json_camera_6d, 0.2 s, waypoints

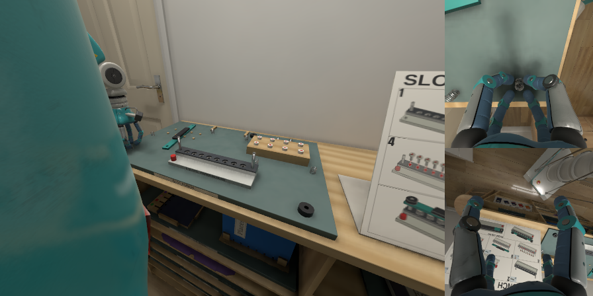R 348 -19 -69, 0 88 47, -57 -39 72, 126, tips 0 -73 123, 72 0 123, 0 72 123, -72 0 123. L -327 -18 523, 0 89 46, 34 44 -83, 25, tips 0 19 123, 19 0 123, 0 -19 123, -19 0 123. Base. Head 55 28. Camera 268, 0 -88 -47
{"right": {"position": [0.348, -0.019, -0.069], "rotation": [-0.819, 0.266, -0.508, -0.573, -0.387, 0.722], "gripper": 0.126, "thumb": [0.000, -0.073, 0.123], "index": [0.072, 0.000, 0.123], "middle": [0.000, 0.072, 0.123], "ring": [-0.072, 0.000, 0.123]}, "left": {"position": [-0.327, -0.018, 0.523], "rotation": [0.940, -0.157, 0.302, 0.340, 0.437, -0.833], "gripper": 0.025, "thumb": [0.000, 0.019, 0.123], "index": [0.019, 0.000, 0.123], "middle": [0.000, -0.019, 0.123], "ring": [-0.019, 0.000, 0.123]}, "base": [0.000, 0.000, 0.000], "head": [0.960, 0.488]}

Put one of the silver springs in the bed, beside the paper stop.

{"right": {"position": [0.347, -0.019, -0.070], "rotation": [-0.819, 0.270, -0.507, -0.574, -0.385, 0.723], "gripper": 0.126, "thumb": [0.000, -0.073, 0.123], "index": [0.072, 0.000, 0.123], "middle": [0.000, 0.072, 0.123], "ring": [-0.072, 0.000, 0.123]}, "left": {"position": [-0.327, -0.014, 0.524], "rotation": [0.940, -0.160, 0.300, 0.340, 0.445, -0.828], "gripper": 0.024, "thumb": [0.000, 0.019, 0.123], "index": [0.019, 0.000, 0.123], "middle": [0.000, -0.018, 0.123], "ring": [-0.019, 0.000, 0.123]}, "base": [0.000, 0.000, 0.000], "head": [0.958, 0.488]}
